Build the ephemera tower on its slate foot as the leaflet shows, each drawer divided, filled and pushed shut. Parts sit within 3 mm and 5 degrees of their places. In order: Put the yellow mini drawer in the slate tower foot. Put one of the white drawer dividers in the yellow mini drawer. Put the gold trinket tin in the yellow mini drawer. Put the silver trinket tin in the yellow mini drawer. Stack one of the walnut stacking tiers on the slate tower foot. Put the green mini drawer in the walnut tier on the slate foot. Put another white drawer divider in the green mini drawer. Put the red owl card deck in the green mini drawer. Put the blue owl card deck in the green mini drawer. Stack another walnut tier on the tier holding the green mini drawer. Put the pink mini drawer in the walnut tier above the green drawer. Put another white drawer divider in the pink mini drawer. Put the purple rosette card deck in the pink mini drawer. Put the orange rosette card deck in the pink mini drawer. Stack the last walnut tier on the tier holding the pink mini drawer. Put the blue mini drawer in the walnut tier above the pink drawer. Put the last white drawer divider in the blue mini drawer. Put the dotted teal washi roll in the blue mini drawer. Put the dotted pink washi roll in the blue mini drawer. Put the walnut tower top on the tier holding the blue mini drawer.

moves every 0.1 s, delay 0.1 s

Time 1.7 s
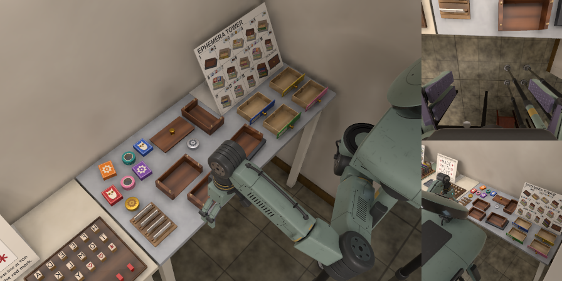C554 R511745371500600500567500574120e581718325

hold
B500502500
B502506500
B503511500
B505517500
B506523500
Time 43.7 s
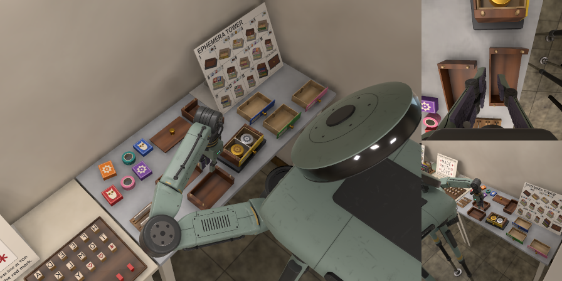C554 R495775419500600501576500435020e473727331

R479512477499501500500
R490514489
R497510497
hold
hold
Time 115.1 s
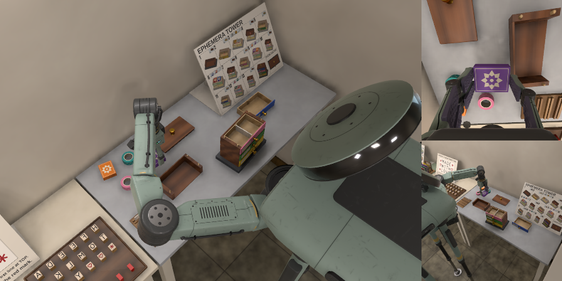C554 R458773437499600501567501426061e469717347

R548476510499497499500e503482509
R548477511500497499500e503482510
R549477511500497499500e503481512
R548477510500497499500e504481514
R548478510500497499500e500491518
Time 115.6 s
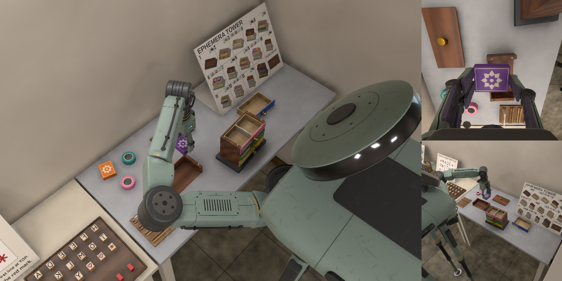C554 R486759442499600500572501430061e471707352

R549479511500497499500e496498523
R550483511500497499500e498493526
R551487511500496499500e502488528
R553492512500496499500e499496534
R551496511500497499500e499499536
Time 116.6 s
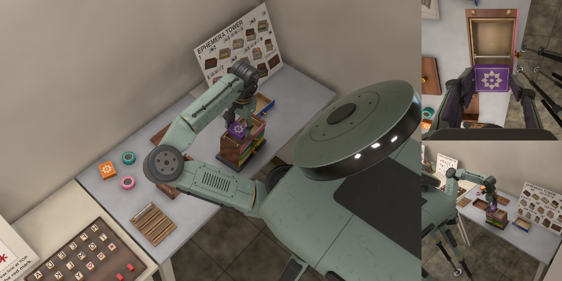C554 R527756450500600500578500438061e471706381

hold
hold
hold
R499505501
R499511501
R499513501
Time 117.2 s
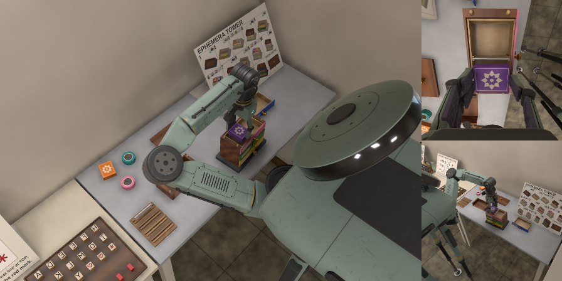C554 R527758450500600500578500438061e470707381

R500510500500501500514
R500505500500501500504
hold
hold
hold
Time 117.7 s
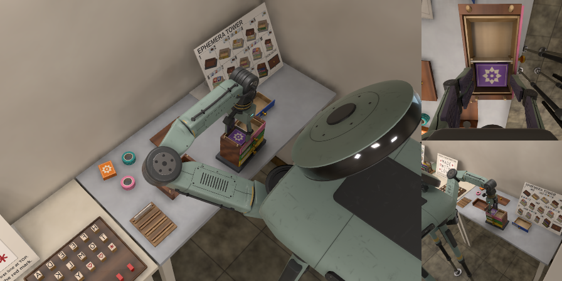C554 R527761451500600500578500437066e470709381

hold
R498491499500500501509
R493482499
R478482497500502500500e499498484
R463488494500504499500e496507475
R452497492500505500500e493515470
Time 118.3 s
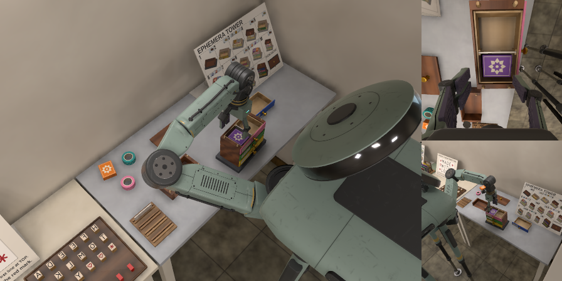C554 R516755449500600500575500434075e469709375

R447504492500505500500e493519471
R446508492500505500500e495520473
R446509491500505501500e499509472
R446509491500506501500e503499472
R446509491500506501500e502501477
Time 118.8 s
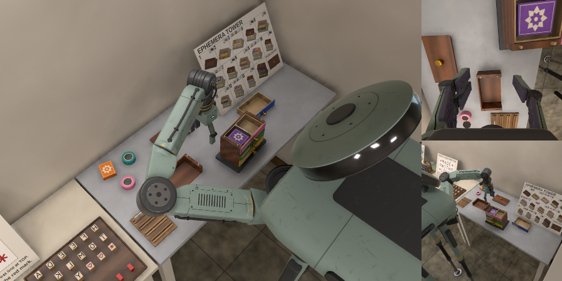C554 R490758445501600500569500428075e467715360

R446509492500505501500e500510483
R445509492500505501500e499510487
R447509492500505501500e503497488
R446509491500505501500e503495490
R447508491500505501500e501501495
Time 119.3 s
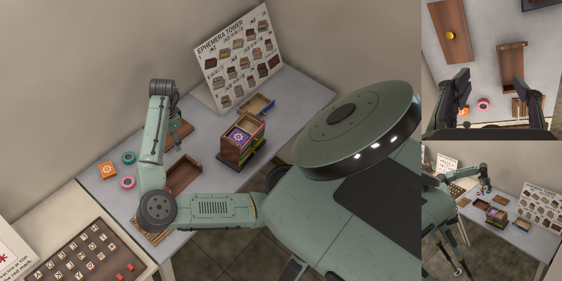C554 R459763441501600500561499421074e468717353

R446508492500506501500e498508499
R445509492500506501500e497509503
R446509492500505501500e497508506
R446509492500505501500e497507509
R446509493500506502500e496507512
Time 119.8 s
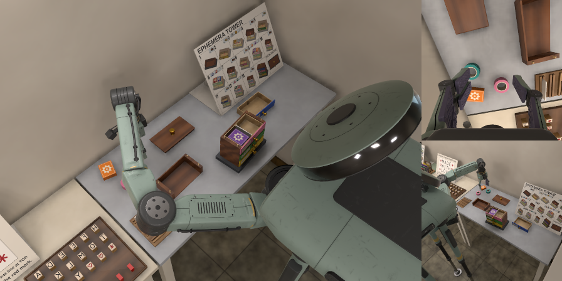C554 R431768437501600500553499415074e466722355

R446510493500506502500e496507515
R447513493501505501500e496508518
R453520494501504501500
R464527496500504501500
R480527498
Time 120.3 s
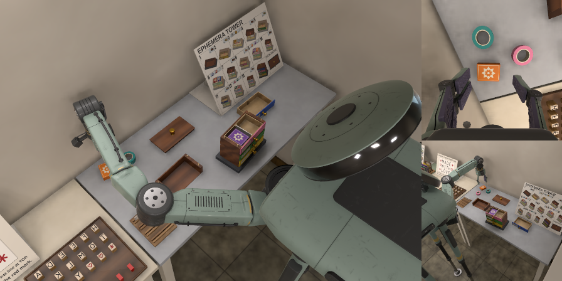C554 R409776434502600500546499411074e464727364

R492521500
R499512502
hold
hold
R500500500
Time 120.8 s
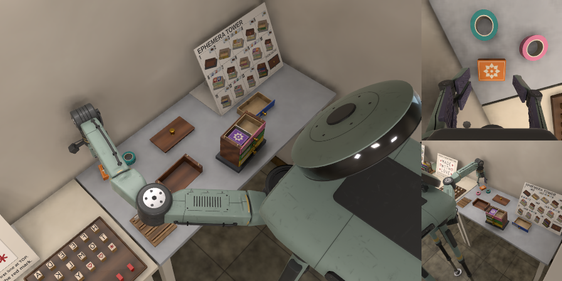C554 R407782434500600500545500411075e464731365

R500501500
R500506500500500501500
R500512501
R500518501
R501521501e499507498
R501518500
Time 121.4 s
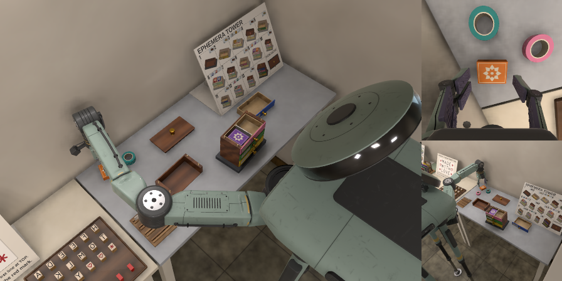C554 R407789434500600500545500411074e464734364

R500513500500500500483
R500507500
hold
hold
hold
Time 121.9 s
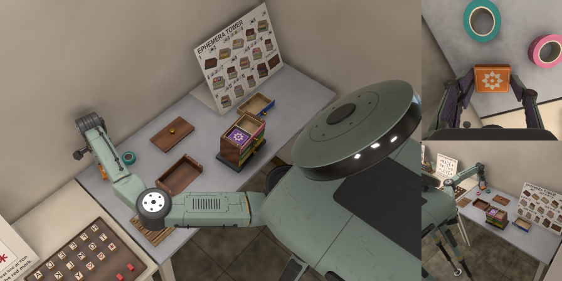C554 R407793434500600500545500411062e464735364

hold
R500500500500499500495
hold
hold
R501490500
R505479501
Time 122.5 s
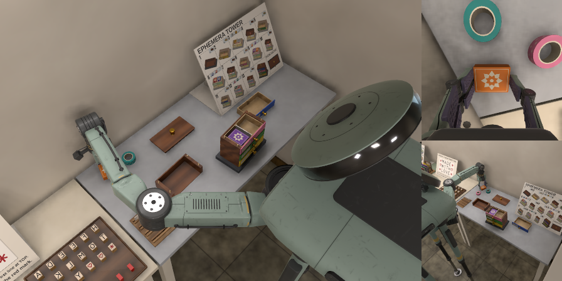C554 R407792434500600500546500411061e464735363

R518470504500499500500
R532469508500497500500e503483487
R543474510500496500500e504482485
R550478512500496499500
R552482513500495499500
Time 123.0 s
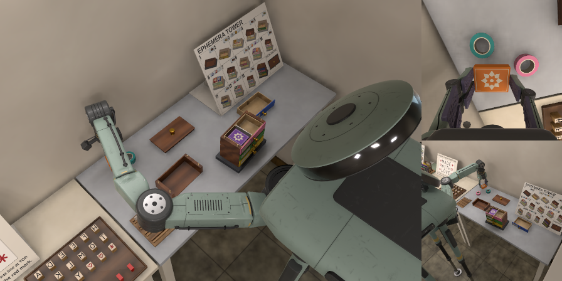C554 R422778437498600500550501413061e465727357

R552483513500495499500
R553483513500495499500e502488497
R553483513500495498500e502486500
R554482513500495498500e502486503
R552483513500496499500e502487506
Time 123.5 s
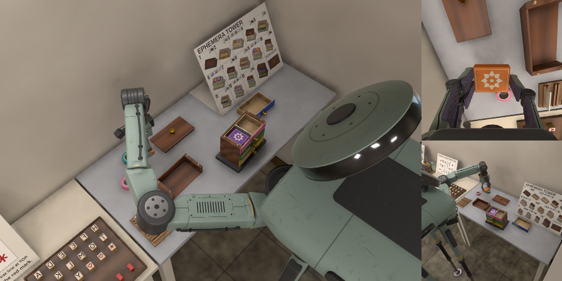C554 R452768444499600500558501419061e466721355

R553483514500496499500e501487509
R554483514500495499500e502485513
R552483513500495499500e502485514
R553483513500495499500e503484517
R553483513500495499500e503484519
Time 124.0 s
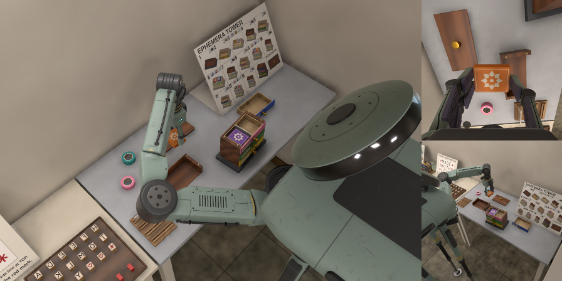C554 R476760449499600500564501423061e468713362

R553484513500495499500e504483522
R552486513500495499500e505482524
R553489514500495499500e506483526
R556492514500495499500e506486531
R555495514500496499500e503498536
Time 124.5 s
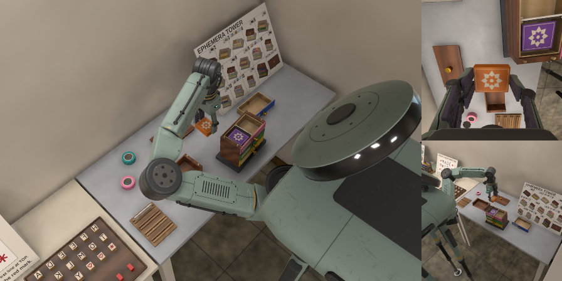C554 R507753456499600500572501430061e471704375

R554497514500496499500e504500539
R553500513500495499500e505504542
R551503512500495499500e506506542
R544506511501496499500e508504536
R528510507
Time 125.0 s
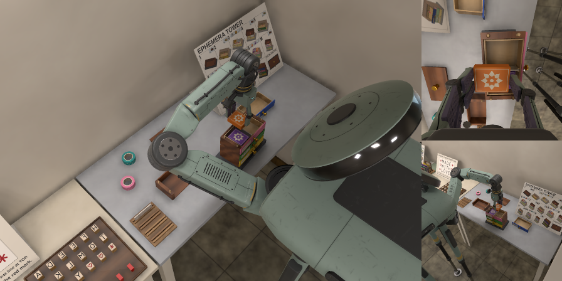C554 R534753463499600500577500436061e475705396

R512512503500499500500
R503508501
hold
R500500500
hold
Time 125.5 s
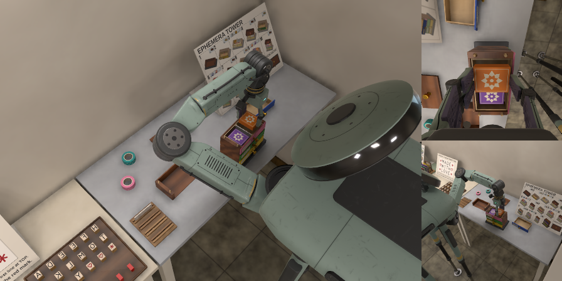C554 R538757463500600500578500437061e476705399

R500501500
R500505500
R500510500500499500500
R499511500
R500510499500500500514
R500506499500500500504
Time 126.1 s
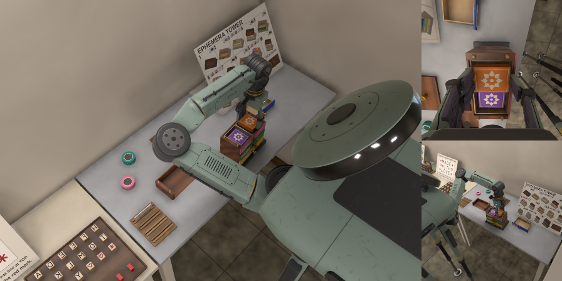C554 R537761463500600500578500438062e475707399

hold
hold
hold
hold
R498491500500500500460
R494482498500500500460e500492492
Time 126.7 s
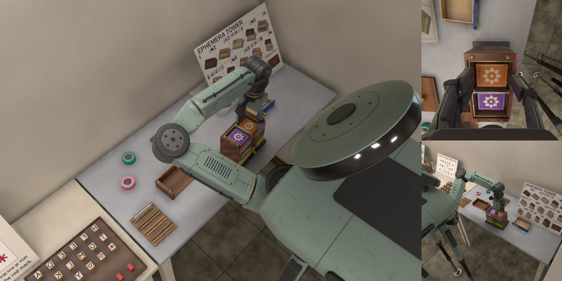C554 R537759463500600500578500438059e475707399

R482480491500500500460e496494480
R469484483500501500465e490501467
R458492478e486510459
R454500476500501500500e486514456
R453504476e488517455
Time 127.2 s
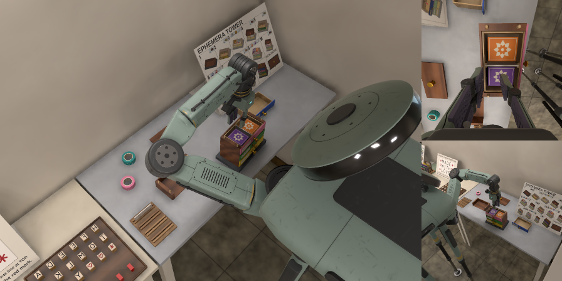C554 R520754455500600500577500437021e470709382

R454504476e492516458
R452504476499501500500e495513457
R453505476e502500455
R454505476500501501500e504499457
R453504475500501501500e504506461
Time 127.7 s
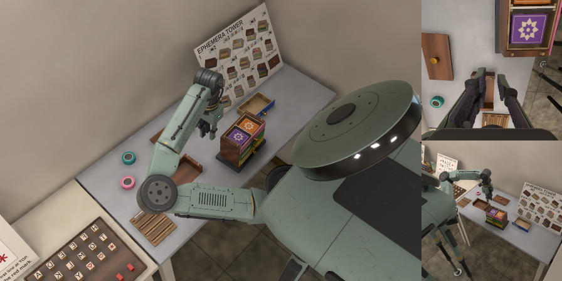C554 R496756443500600500577500436020e468714358

R454504476e506502465
R452505476e510495466
R453505477500501501500e508499471
R455508477e505509476
R460519479e502516480
